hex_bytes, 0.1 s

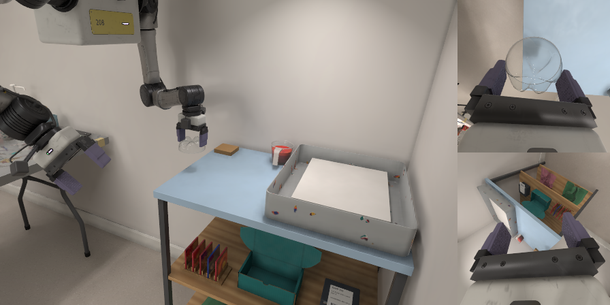R -308 310 603, 68 73 -2, -73 68 1, 94. L -128 393 1075, 0 100 0, 87 0 -49, 91. Base. Camera 518, 1 38 93, 100 -3 0

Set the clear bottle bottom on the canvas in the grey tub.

8008008008008008000068008008008008008000AE93F7F9781
